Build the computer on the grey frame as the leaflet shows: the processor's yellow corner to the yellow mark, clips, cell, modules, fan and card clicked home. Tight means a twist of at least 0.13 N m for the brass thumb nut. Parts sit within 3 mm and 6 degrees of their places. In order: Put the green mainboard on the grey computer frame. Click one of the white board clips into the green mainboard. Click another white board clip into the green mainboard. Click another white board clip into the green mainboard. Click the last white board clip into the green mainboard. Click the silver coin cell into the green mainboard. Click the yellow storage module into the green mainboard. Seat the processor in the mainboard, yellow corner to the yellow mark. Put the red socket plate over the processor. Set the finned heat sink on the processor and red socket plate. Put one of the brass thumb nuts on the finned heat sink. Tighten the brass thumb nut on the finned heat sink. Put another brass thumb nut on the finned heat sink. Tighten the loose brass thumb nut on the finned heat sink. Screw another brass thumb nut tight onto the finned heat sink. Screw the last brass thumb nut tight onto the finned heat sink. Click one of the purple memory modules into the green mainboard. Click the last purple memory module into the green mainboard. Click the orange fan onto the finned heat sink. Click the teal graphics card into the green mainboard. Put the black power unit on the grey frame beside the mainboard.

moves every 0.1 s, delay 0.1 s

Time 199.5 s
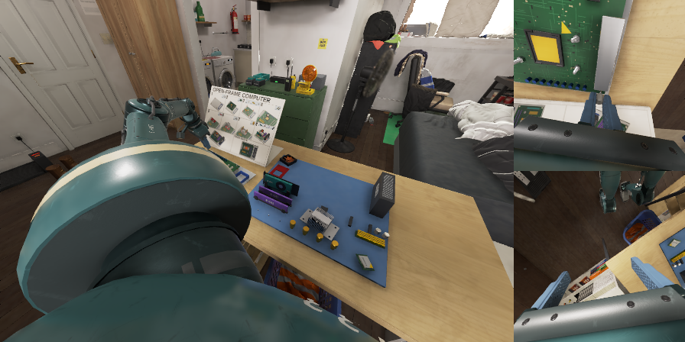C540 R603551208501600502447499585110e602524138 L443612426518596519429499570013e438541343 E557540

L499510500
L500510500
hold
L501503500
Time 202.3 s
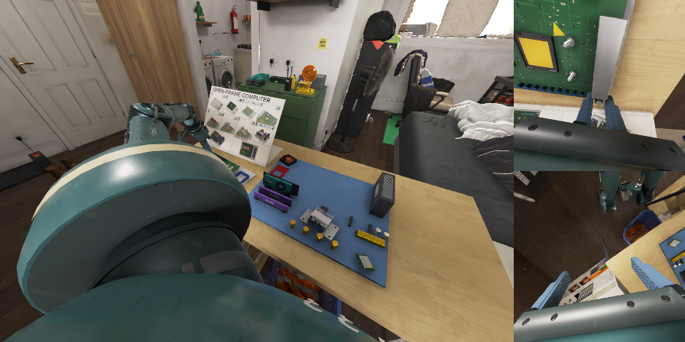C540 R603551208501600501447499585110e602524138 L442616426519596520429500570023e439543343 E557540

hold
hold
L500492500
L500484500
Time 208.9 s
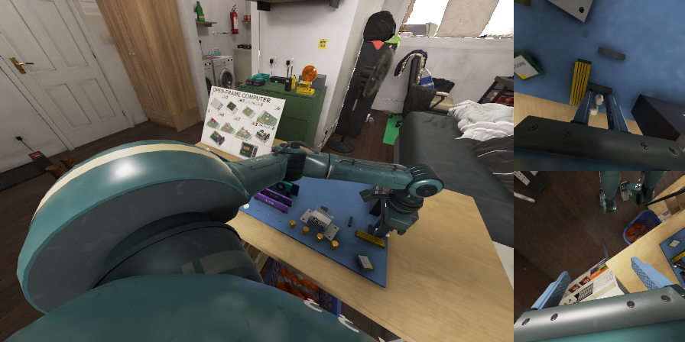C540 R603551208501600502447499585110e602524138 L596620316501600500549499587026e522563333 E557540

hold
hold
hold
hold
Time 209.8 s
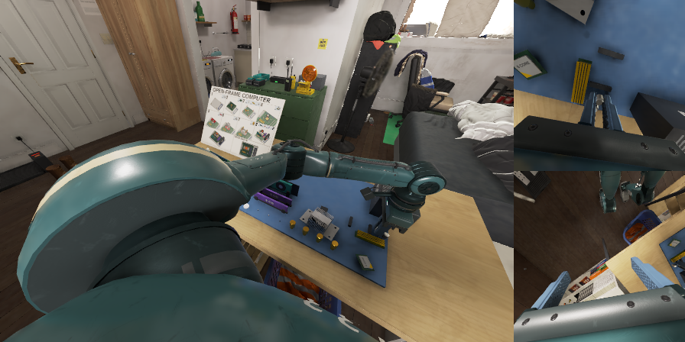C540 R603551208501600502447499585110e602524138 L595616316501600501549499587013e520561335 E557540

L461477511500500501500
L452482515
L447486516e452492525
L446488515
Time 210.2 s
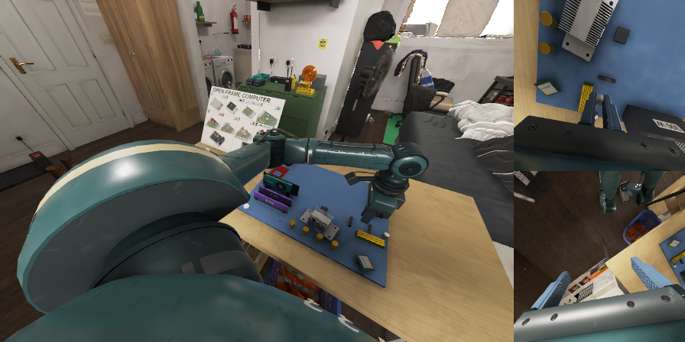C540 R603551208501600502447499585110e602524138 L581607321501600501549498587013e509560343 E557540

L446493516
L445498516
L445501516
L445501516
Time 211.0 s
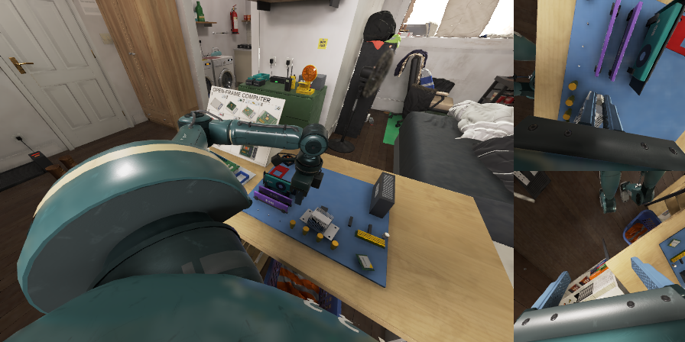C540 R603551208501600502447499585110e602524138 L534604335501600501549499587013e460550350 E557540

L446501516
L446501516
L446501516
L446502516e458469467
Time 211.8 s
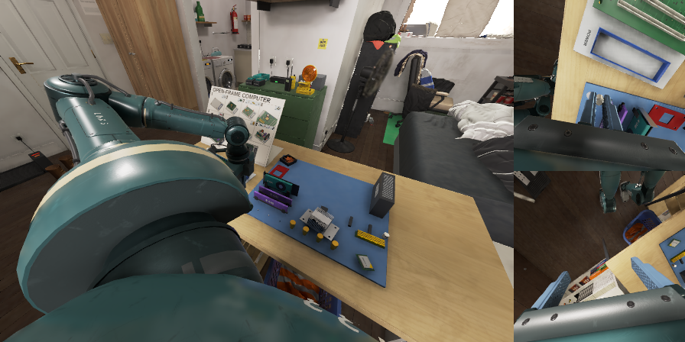C540 R603551208501600502447499585110e602524138 L487605350500600501549499587013e420524327 E557540

L447502516
L447503516500500500500e485491472
L453507514e490496480
L463512512
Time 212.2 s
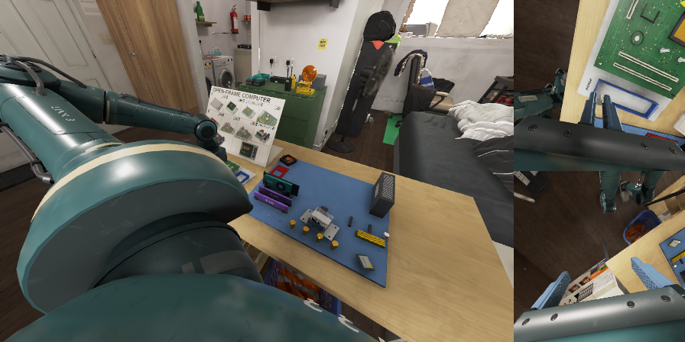C540 R603551208501600502447499585110e602524138 L464606357500600501549499587013e412517313 E557540

L479514507
L493512502
L499508500
hold
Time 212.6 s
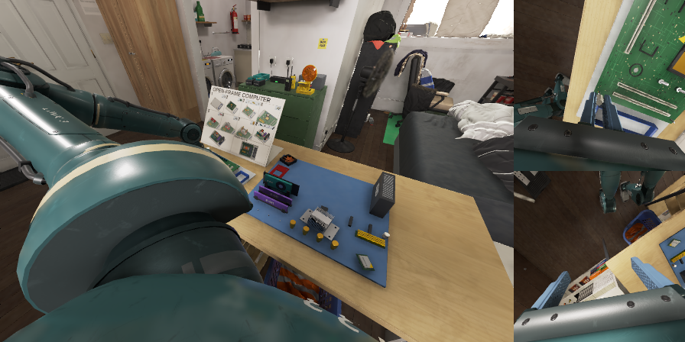C540 R603551208501600502447499585110e602524138 L453612360499600501550500587013e411517312 E557540

hold
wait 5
L500501500
L500505501
L499509501
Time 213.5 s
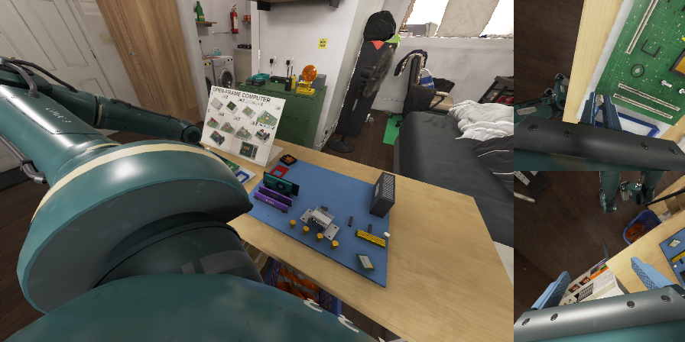C540 R603551208501600502447499585110e602524138 L453612360499600501550500587013e411517312 E557540

L499510500
L500509500
L500507501
hold
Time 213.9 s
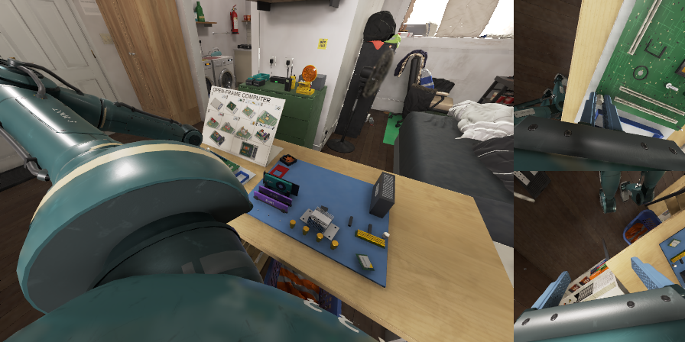C540 R603551208501600502447499585110e602524138 L453616360499600501550500587013e412518314 E557540

hold
hold
L500506500
L500510500
L500511500
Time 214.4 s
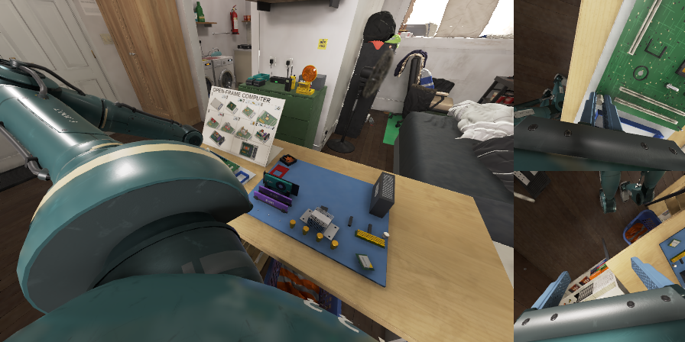C540 R603551208501600502447499585110e602524138 L453616360499600501550499587013e412518314 E557540

L500511501
L500512501
L500511501
L500507501
L500503500
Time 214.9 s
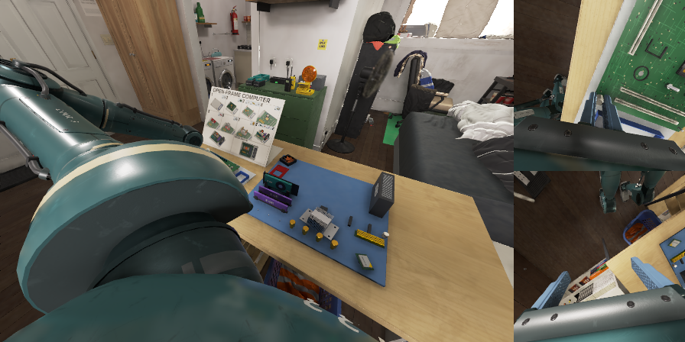C540 R603551208501600502447499585110e602524138 L453616360499600501550499587013e412518315 E557540

L501500500
L501498501
hold
hold
L501500501
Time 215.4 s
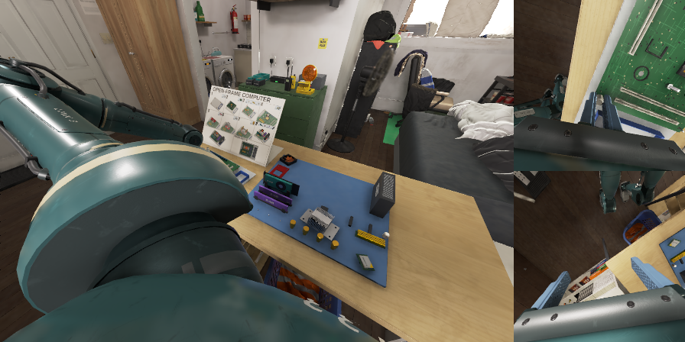C540 R603550208501600502447499585110e602524138 L453616360499600500550500587013e412518314 E557540

L501501501
L501502501
hold
hold
L500501500500500500510
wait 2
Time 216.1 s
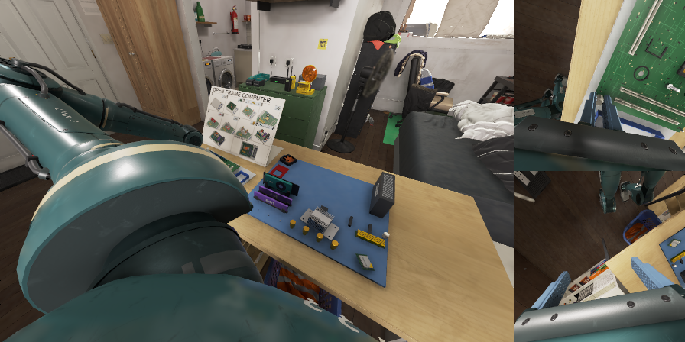C540 R603551208501600502447499585110e602524138 L453616360499600501550500587013e412518314 E557540

L500500500
hold
hold
L500490500
L503481499500500500503
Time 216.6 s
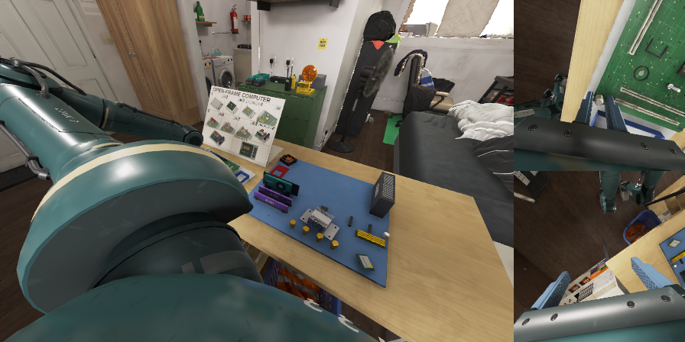C540 R603551208501600502447499585110e602524138 L453616360499600501550500587023e412518314 E557540

L515476495500498500500e497498494
L530477490500495500500
L543485487500493500500
L550495484499493500500
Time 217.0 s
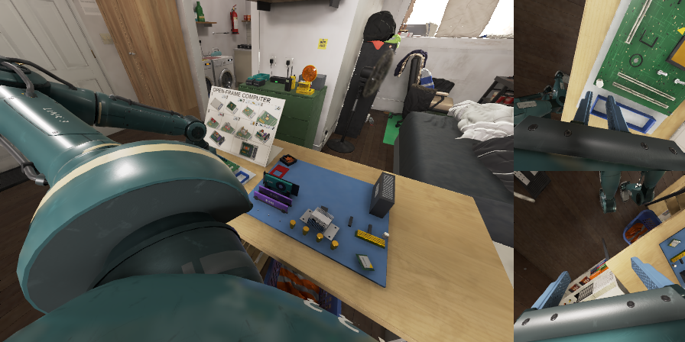C540 R603551208501600502447499585110e602524138 L460607358499600501546499589026e411517312 E557540

L553499483499492500500
L554499483500492500500
L554499483500492500500
L554500483500491500500
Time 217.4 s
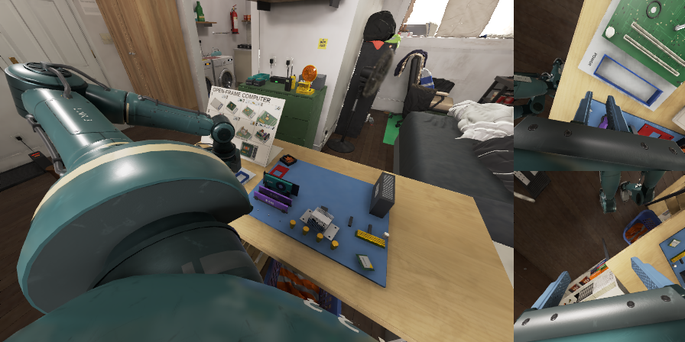C540 R603551208501600501447499585110e602524138 L482605351499600501536500593026e418521324 E557540

L554500483500491500500
L553499483500492499500
L554499483500492499500
L554499484500491500500
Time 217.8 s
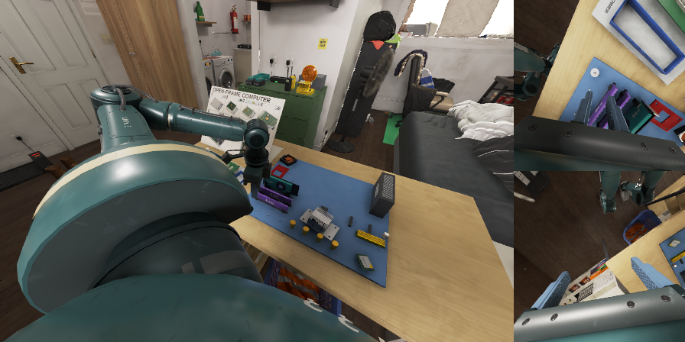C540 R603551208501600502447499585110e602524138 L509605342500600501522499597026e437538343 E557540

L554499484500492500500
L555499483500492500500e558527519
L554499482500492500500e559523513
L555498483501492499500e560521507
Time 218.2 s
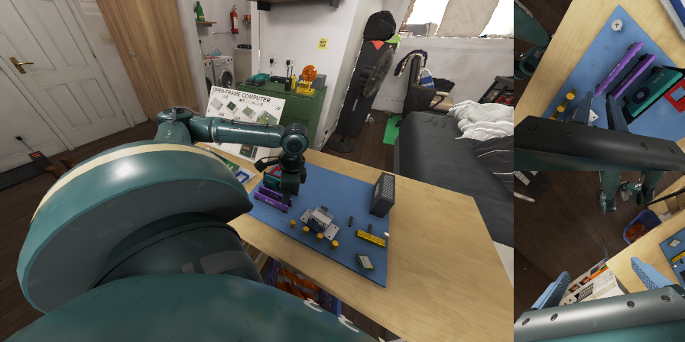C540 R603551208501600501447499585110e602524138 L532604335500600500510500600026e462551351 E557540

L554500483500491499500e558519502
L553500483500492500500e558514498
L554500483500492500500
L554501483501492499500
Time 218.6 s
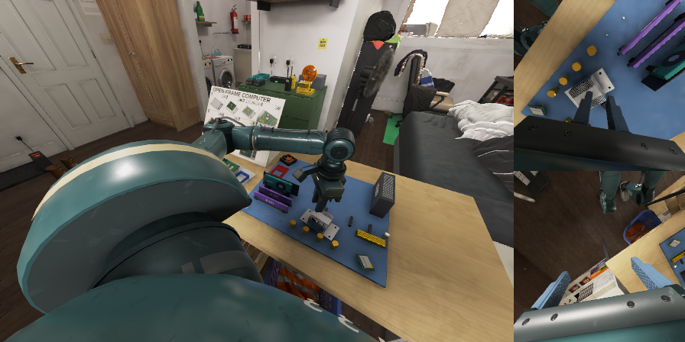C540 R603551208501600501447499585110e602524138 L555604327500600500497500600026e488557350 E557540

L554504483501492499500
L553507483500492499500
L554509483500492499500
L552510484500492499500
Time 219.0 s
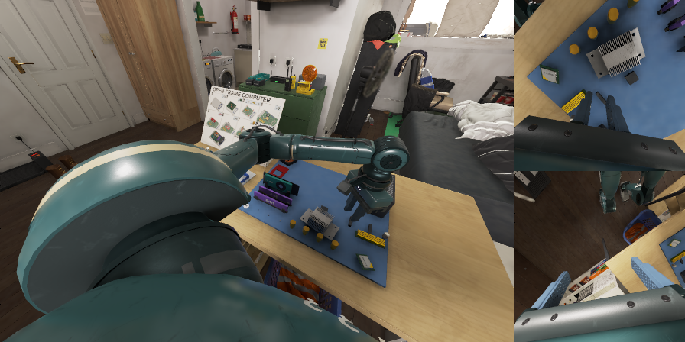C540 R603551208501600501447499585110e602524138 L579606319500600500484500599026e511560341 E557540

L547509486500493499500
L540507488500494499500
L528505492500496499500
L518503495500497499500
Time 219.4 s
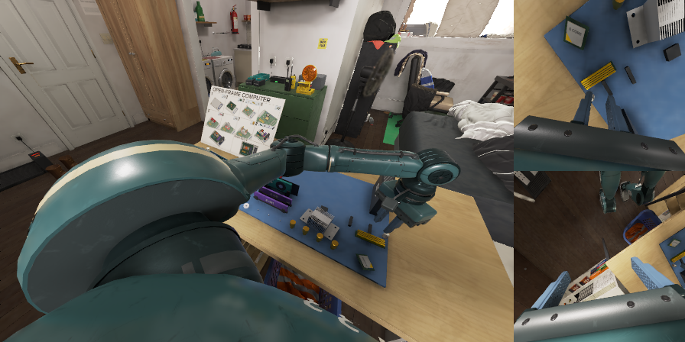C540 R603551208501600501447499585110e602524138 L598610313500600500475500597026e526560331 E557540

L508502499
hold
hold
hold
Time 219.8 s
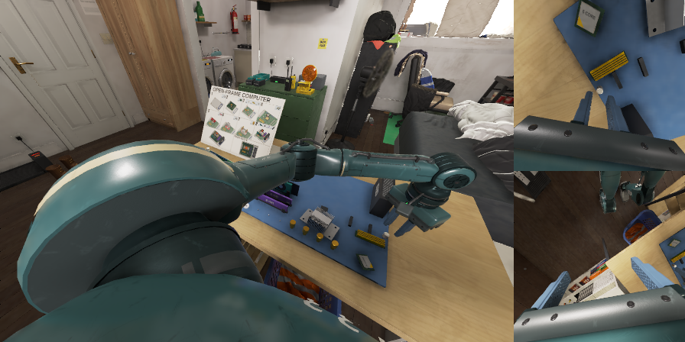C540 R603551208501600502447499585110e602524138 L601610312500600500473500596026e528560329 E557540

hold
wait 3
L500503500
L500513500
L499523500500500499500
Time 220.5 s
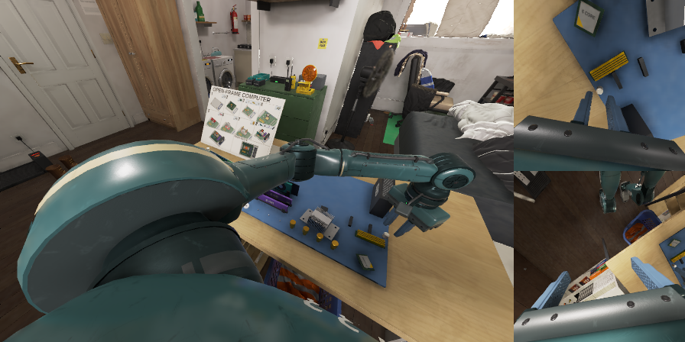C540 R603551208501600502447499585110e602524138 L601611313500600500473500596026e527560329 E557540

L499522500
L499516500e500504499
L500508500
hold
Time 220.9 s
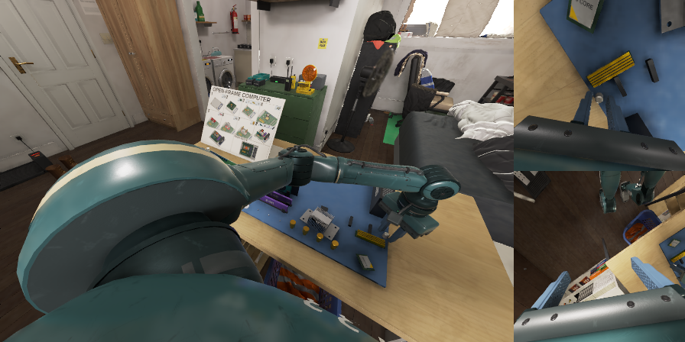C540 R603551208501600502447499585110e602524138 L600619312501600500473500596026e526564329 E557540

hold
L500500500500500500474
hold
hold
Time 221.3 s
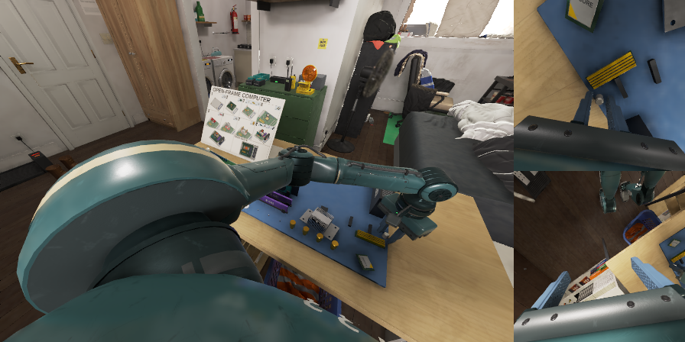C540 R603551208501600502447499585110e602524138 L600620313501600500473500596024e526564329 E557540

hold
hold
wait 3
L500495500
L499488501
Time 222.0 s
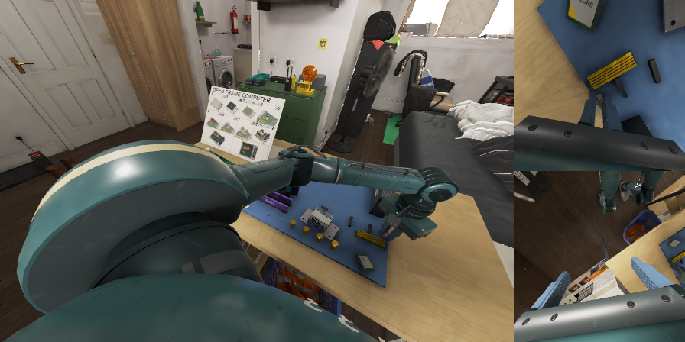C540 R603551208501600502447499585110e602524138 L600620312501600500473500596013e526564329 E557540

L493479505
L485474510
L472478519
L459485528500500501500
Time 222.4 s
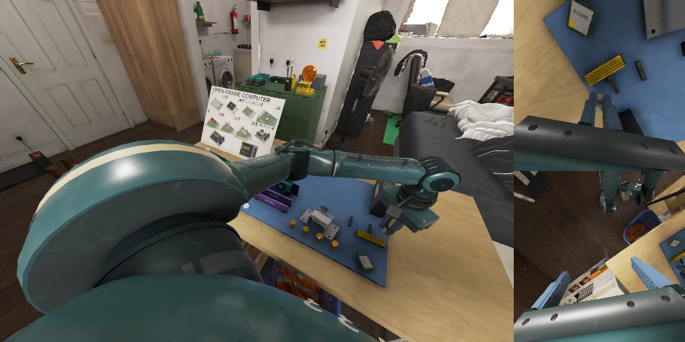C540 R603551208501600502447499585110e602524138 L596611316502600501473500596013e520561335 E557540

L454489531
L454489531e455493525
L455489531e454490522
L453489532
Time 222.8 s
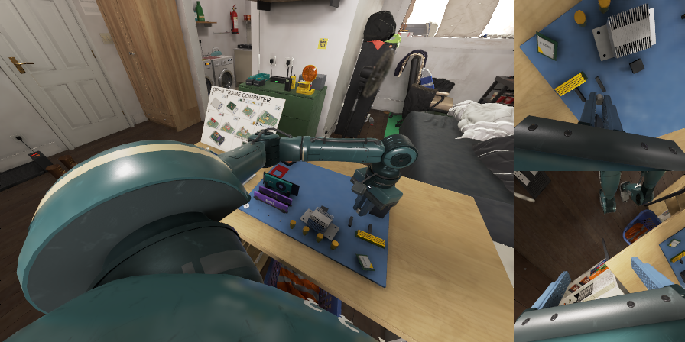C540 R603551208501600502447499585110e602524138 L577605329501600501473499596013e500558346 E557540

L453489531
L454489531
L455489531
L455489531
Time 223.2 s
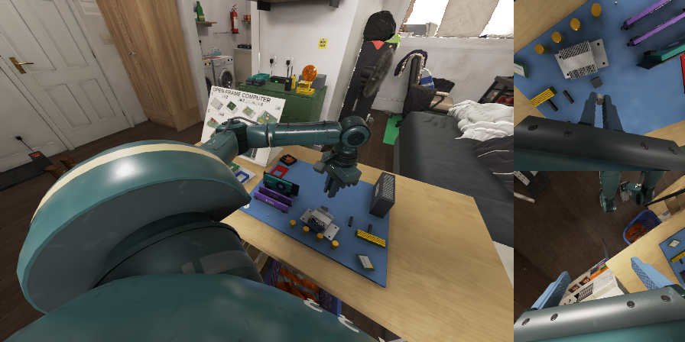C540 R603551208501600502447499585110e602524138 L557600343501600501473499596013e479554351 E557540

L454491531
L454494532
L454496532
L454498532
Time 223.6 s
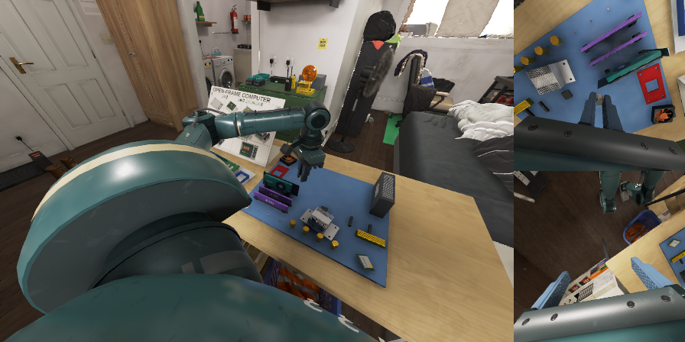C540 R603551208501600502447499585110e602524138 L539597355501600501473499596013e464550351 E557540

L453498532
L453498532
L454501532
L455504531
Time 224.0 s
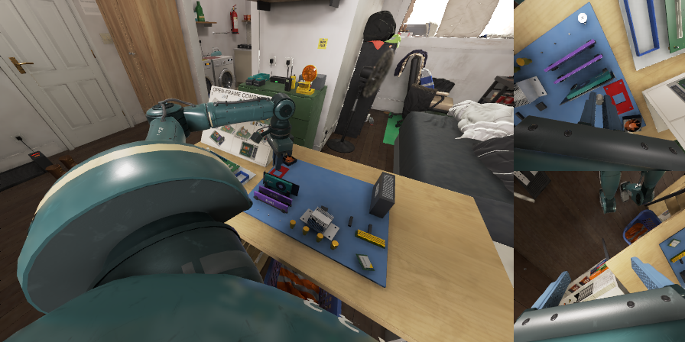C540 R603551208501600502447499585110e602524138 L516596371500600501473499596013e443541346 E557540

L454509531
L455514531
L455516531
L458516530
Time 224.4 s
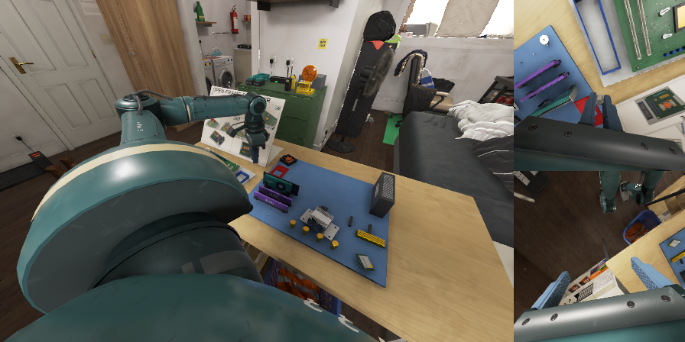C540 R603551208501600502447499585110e602524138 L499600383500600501473499596013e436537342 E557540

L463519526
L471521520
L484519511
L494515504
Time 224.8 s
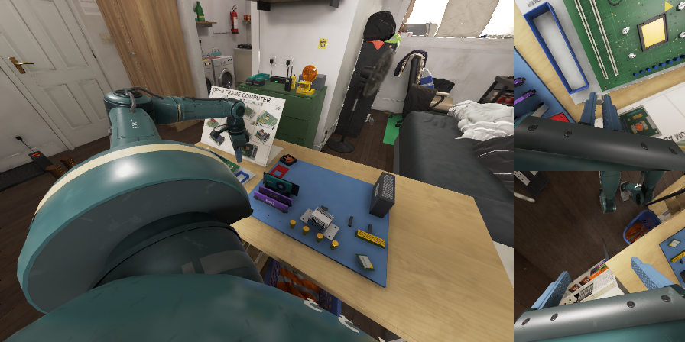C540 R603551208501600502447499585110e602524138 L483608394500600501473499596013e433535340 E557540

L500508500
hold
hold
L500500500
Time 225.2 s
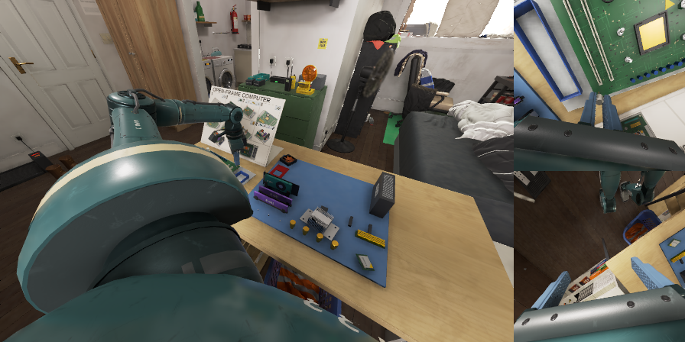C540 R603551208501600502447499585110e602524138 L482612395500600501473499596013e434535340 E557540

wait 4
L500502500500500499500
L500506500
L499509500
L500510500
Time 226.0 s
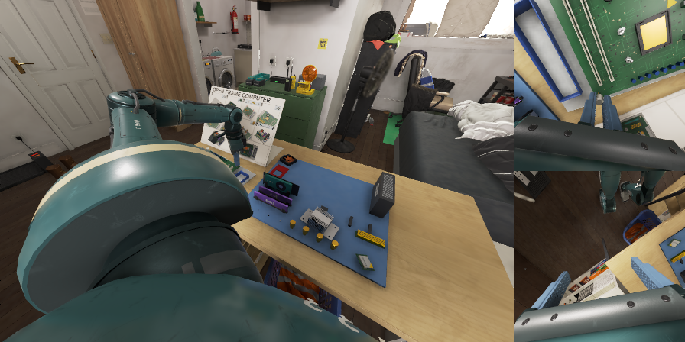C540 R603551208501600502447499585110e602524138 L482614395500600501473499596013e434536341 E557540

L500509500
L500505500
L500503500
hold
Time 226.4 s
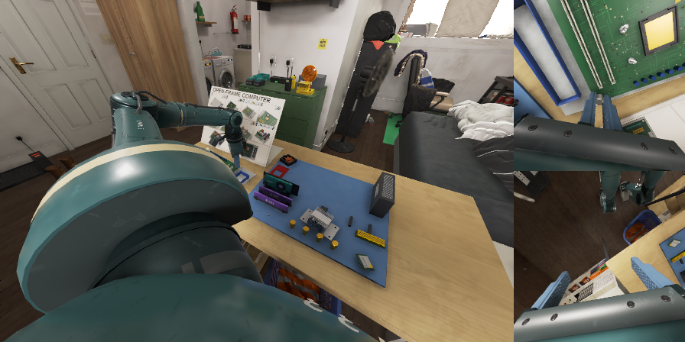C540 R603551208501600502447499585110e602524138 L482616395501600501473499596013e434536341 E557540

hold
L500507500
L500510500
L500511500
L500512500
L500512500
L500511500
L500507500
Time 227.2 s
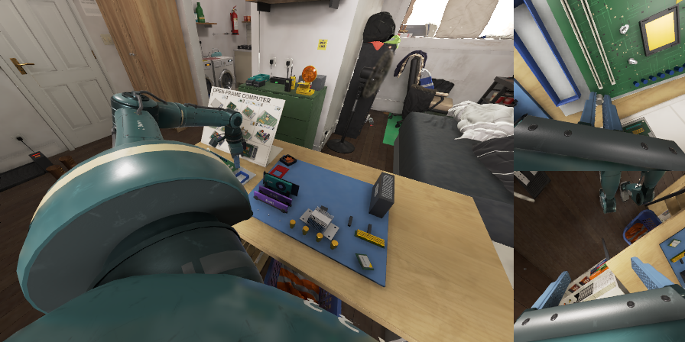C540 R603551208501600502447499585110e602524139 L481616396501600501473499596013e434536342 E557540

L500503500
L500500500
L500499500
L500498500
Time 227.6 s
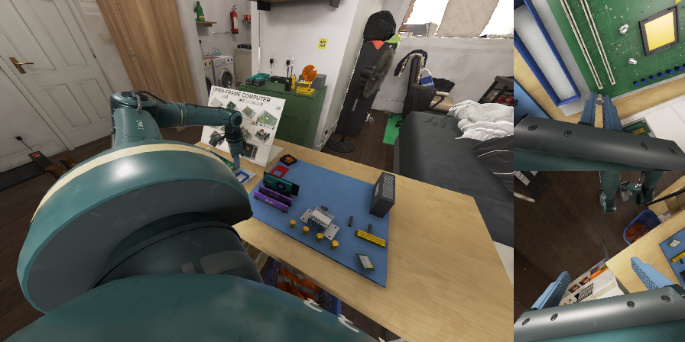C540 R603551208501600501447499585110e602524138 L481616395500600501473499596013e434536341 E557540

hold
hold
L500500500
L500502500
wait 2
L500501500500500500510
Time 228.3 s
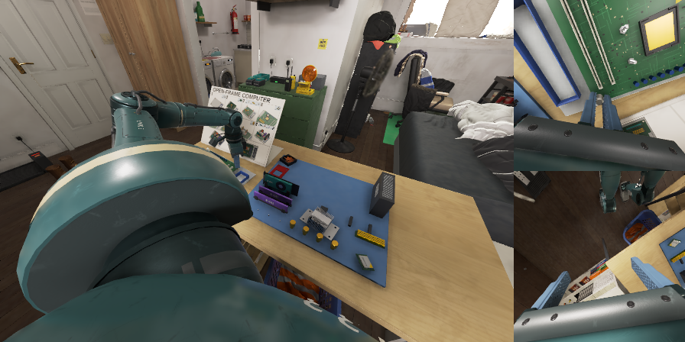C540 R603551208501600502447499585110e602524138 L481616395501600501473499596013e434536341 E557540

hold
hold
hold
hold
L500494500
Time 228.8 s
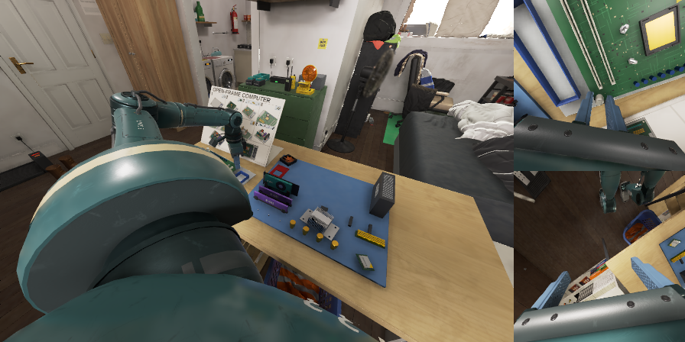C540 R603551208501600502447499585110e602524138 L481616395501600501473499596023e434536341 E557540

L501486498499500500509
L503477488
L505475476500500500500e485489489
L509485461e482490486
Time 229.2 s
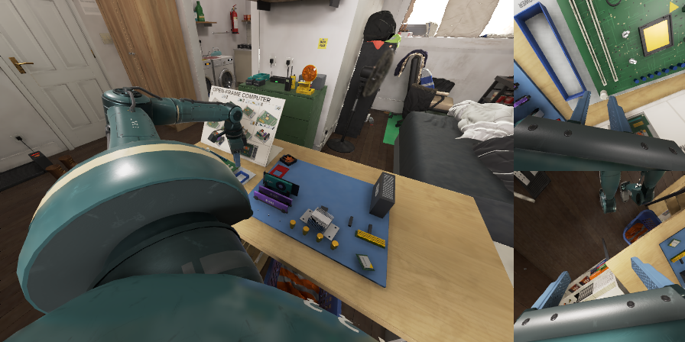C540 R603551208501600501447499585110e602524138 L482609391501600500473500596032e433534339 E557540

L512499451e485489487
L513507447
L513509446499500501500
L513510445
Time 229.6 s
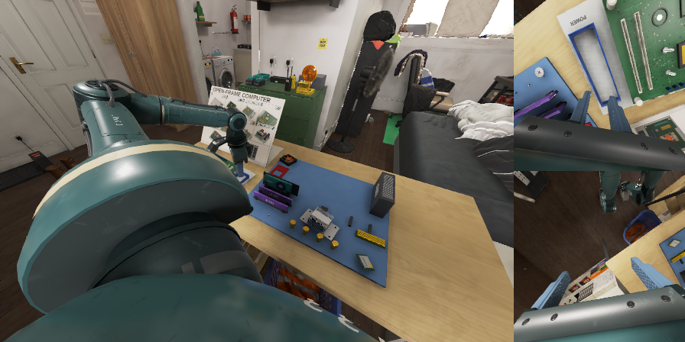C540 R603551208501600501447499585110e602524138 L487608370501600501473499596032e426529334 E557540

L512510446
L511508451
L510507459
L507505471
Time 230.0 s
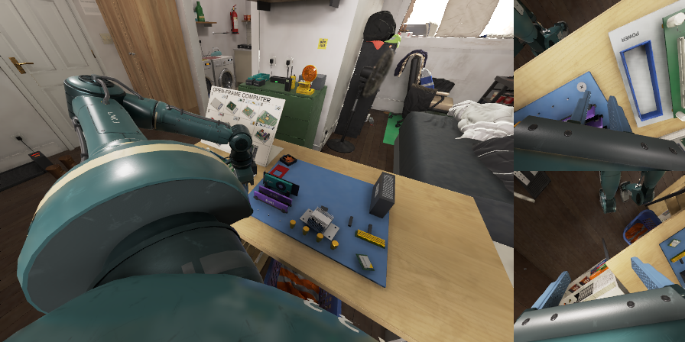C540 R603551208501600501447499585110e602524138 L492612349500600501473499596032e425527332 E557540

L504503483
L502501492
hold
hold
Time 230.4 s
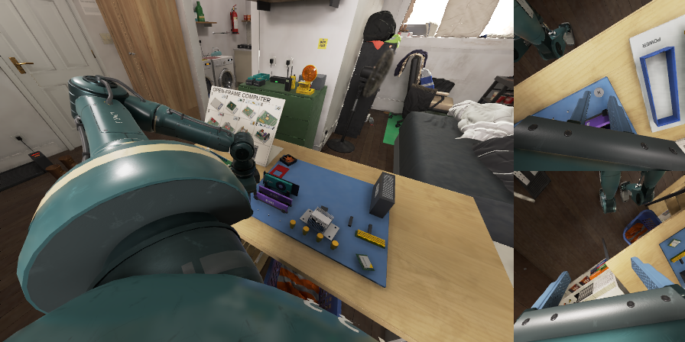C540 R603551208501600502447499585110e602524138 L494613342501600500473500596032e425527333 E557540

hold
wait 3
L501509500
L501517500501500501500
L501517500
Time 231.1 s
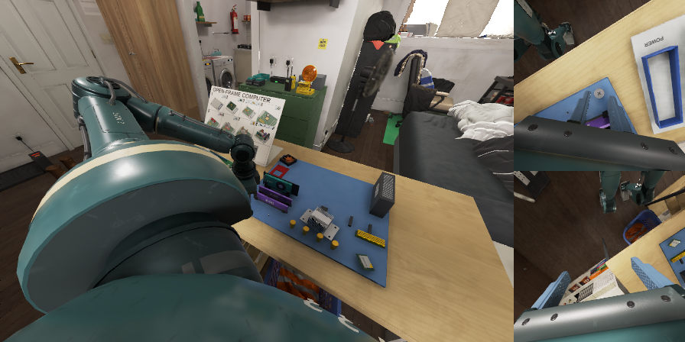C540 R603551208501600502447499585110e602524138 L494617342500600501473499596032e427528335 E557540

L500514500
L500508500
hold
L500501500500501500468
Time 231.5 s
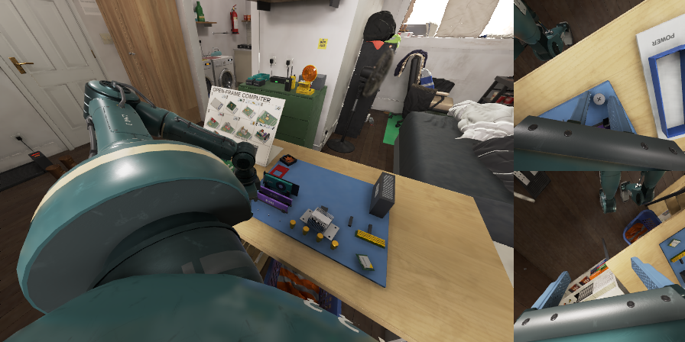C540 R603551208501600502447499585110e602524138 L494620342500600501473499596032e428530336 E557540

hold
hold
hold
hold
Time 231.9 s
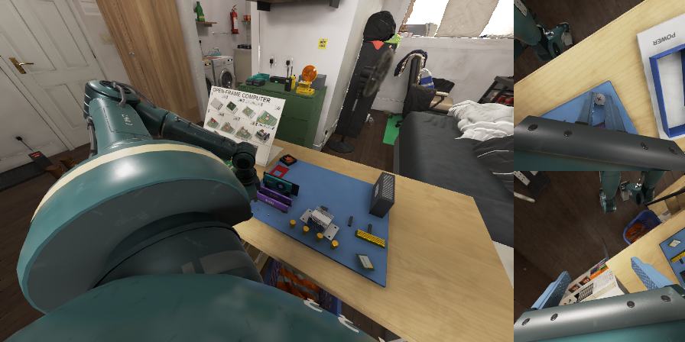C540 R603551208501600502447499585110e602524138 L494620341500600501474499597018e428530336 E557540

hold
L500497502
L499491502
L496482503
L490475507e486489486
